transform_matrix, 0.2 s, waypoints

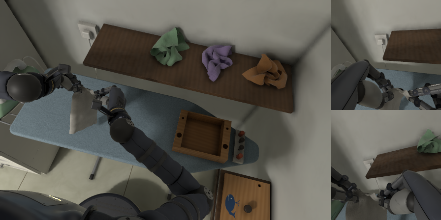R 487 27 1141, 21 80 -57, 98 -20 8, 0, tips 16 41 125, 26 48 125, 5 47 126, -10 43 56, -22 42 51. L 481 91 1177, 18 -37 -91, -86 -51 4, 0, tips 15 -34 125, 23 -48 125, 7 -46 125, -10 -43 56, -22 -42 51. Base. Camera 120 -253 1833, 47 5 -88, 22 -97 7
right matrix: 0.050 0.977 0.206 0.487 0.570 -0.197 0.798 0.027 0.820 0.077 -0.567 1.141; gripper: 0.000; thumb: 0.016 0.041 0.125; index: 0.026 0.048 0.125; middle: 0.005 0.047 0.126; ring: -0.010 0.043 0.056; little: -0.022 0.042 0.051
left matrix: 0.476 -0.861 0.180 0.481 -0.777 -0.508 -0.372 0.091 0.411 0.037 -0.911 1.177; gripper: 0.000; thumb: 0.015 -0.034 0.125; index: 0.023 -0.048 0.125; middle: 0.007 -0.046 0.125; ring: -0.010 -0.043 0.056; little: -0.022 -0.042 0.051
base: 0.000 0.000 0.000

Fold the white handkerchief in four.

right matrix: 0.029 0.987 0.157 0.490 0.592 -0.143 0.793 0.025 0.806 0.069 -0.588 1.143; thumb: 0.018 0.067 0.114; index: 0.020 0.037 0.121; middle: 0.005 0.035 0.119; ring: -0.010 0.043 0.055; little: -0.021 0.041 0.051
left matrix: 0.389 -0.908 0.158 0.486 -0.790 -0.416 -0.451 0.091 0.475 0.051 -0.879 1.173; thumb: 0.017 -0.060 0.115; index: 0.020 -0.038 0.121; middle: 0.004 -0.036 0.119; ring: -0.010 -0.044 0.056; little: -0.021 -0.041 0.052
